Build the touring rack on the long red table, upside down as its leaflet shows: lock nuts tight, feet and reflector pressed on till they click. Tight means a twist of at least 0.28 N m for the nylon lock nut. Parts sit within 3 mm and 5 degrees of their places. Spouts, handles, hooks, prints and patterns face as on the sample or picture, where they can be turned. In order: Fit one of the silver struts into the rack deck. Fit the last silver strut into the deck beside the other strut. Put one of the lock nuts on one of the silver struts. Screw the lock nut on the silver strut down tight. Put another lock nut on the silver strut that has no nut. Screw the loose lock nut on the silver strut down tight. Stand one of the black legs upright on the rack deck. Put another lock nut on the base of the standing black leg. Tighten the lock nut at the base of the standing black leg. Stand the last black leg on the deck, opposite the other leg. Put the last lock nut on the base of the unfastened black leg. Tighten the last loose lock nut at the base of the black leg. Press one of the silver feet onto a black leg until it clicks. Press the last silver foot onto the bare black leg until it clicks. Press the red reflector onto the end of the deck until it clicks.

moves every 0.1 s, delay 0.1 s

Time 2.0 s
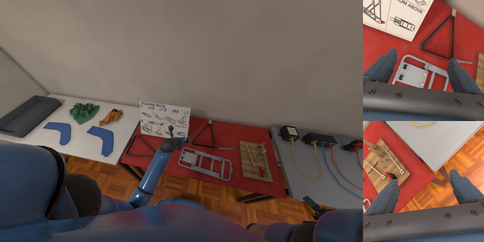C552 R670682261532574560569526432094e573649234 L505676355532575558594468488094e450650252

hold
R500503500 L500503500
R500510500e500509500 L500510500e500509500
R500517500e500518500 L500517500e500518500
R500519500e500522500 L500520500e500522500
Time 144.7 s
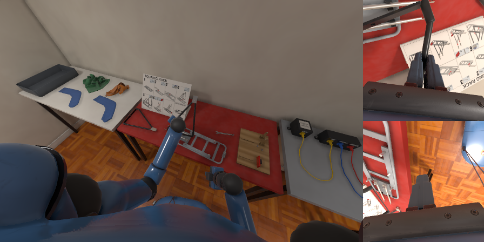C552 R538675299481590539486537408000e563643200 L494660382489568572425446539010e463647275

L562504495521515488500
L557507490517516489500
L550509487513515490500
L535507489508512493500
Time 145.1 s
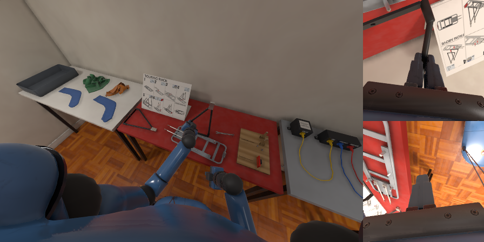C552 R538675299481590539486537408000e563643200 L521662380514541590424446536010e461649267

L520505492504508495500
L509502496502504497500
hold
hold
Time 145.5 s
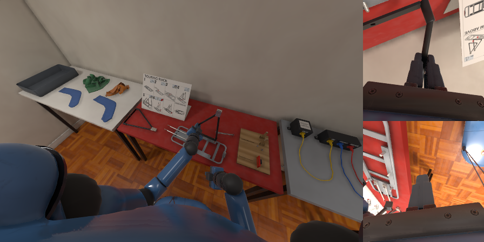C552 R538675299481590539486537408000e563643200 L531664376528532590425449542010e460649265

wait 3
L499499500
hold
hold
L500499500
hold
hold
L500502501499500500500
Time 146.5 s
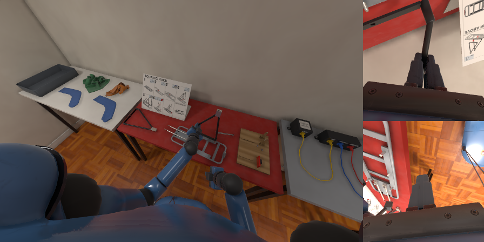C552 R538675299481590539486537408000e563643200 L531664376528532590425449542010e460649265

L501505501
L501507500
L500507500
L499507500
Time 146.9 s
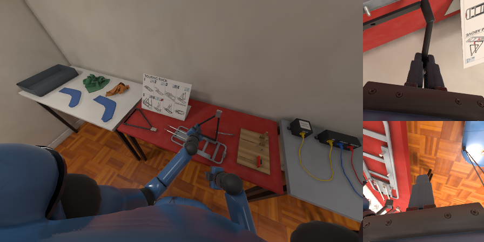C552 R538675299481590539486537408000e563643200 L532666377528533590425449542010e461649265

L500507499
hold
hold
hold
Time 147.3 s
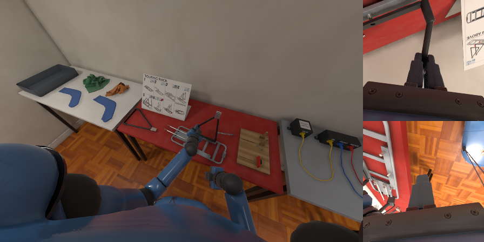C552 R538675299481590539486537408000e563643200 L531669377528533590425449542010e461649265

L500502500
L500505500
L500506500
L500506500
hold
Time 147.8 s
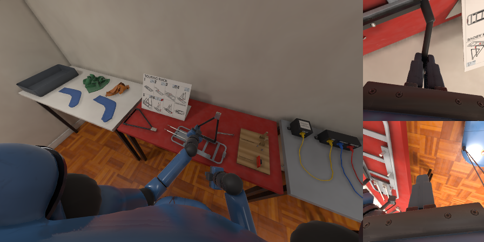C552 R538675299481590539486537408000e563643200 L531671377528533590425449542010e461649265

hold
hold
L500500500500500500520
hold
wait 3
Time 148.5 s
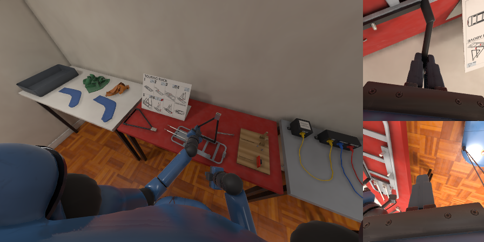C552 R538675299481590539486537408000e563643200 L532671377528533590425449542019e461649265

hold
R503499503500502500522 L498499497
R508499507500507501500 L495496491
R517498515501515503500 L491494487499499500500
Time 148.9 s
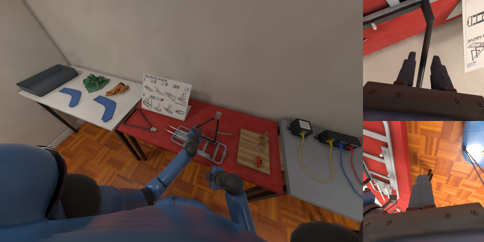C552 R539675299481590540485537408000e563643200 L531671376528533590425449542030e460649265

R528497524502524504500 L485494485497497499500
R539496530503531505500 L478497492492492496500
R547496532503535506500 L472502508485486493500
R552498532504536506500 L470506520479482490500
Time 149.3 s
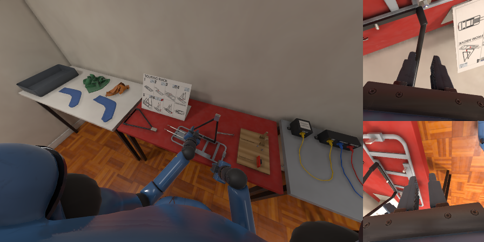C552 R553674311492587548448537423022e556646208 L523670372522540589420456540030e457650262

R556500531505537506500 L472509524475481489500
R558502528506537506500 L473511524473482488500
R559503526507537506500 L474511523472483487500
R560504524507537506500 L475508522473486486500
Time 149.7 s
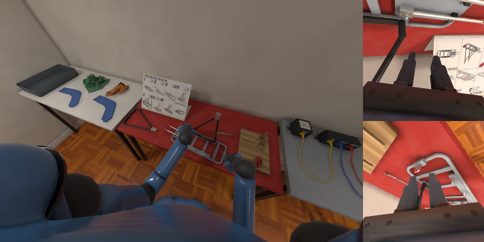C552 R578674323512584553413534465022e552649219 L510674382509569572405484527030e464647276

R562506522508536506500 L477503520475489487500
R564508520510536506500 L481500515480493489500
R565509519511536505500 L487498510487496492500
R565510518512535505500 L492497505493498495500
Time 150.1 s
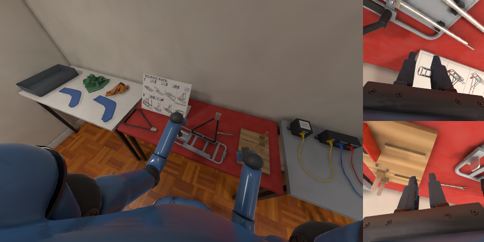C552 R605677332533579552406526521022e556650232 L502675390515587547401509514030e465642290

R565511517514534504500
R562512516515532503500
R557512516515529503500
R547510513513523503500
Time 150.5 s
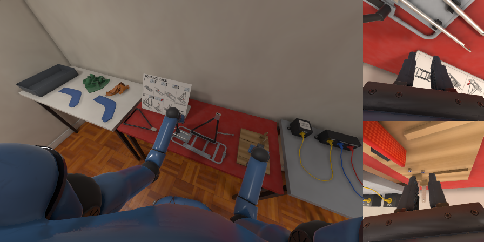C552 R630682339550572547423513562022e561650243 L500674391517588544402512512030e464641292

R531506509510515501500
R516503505506509500500 L500500500
R506500501
hold
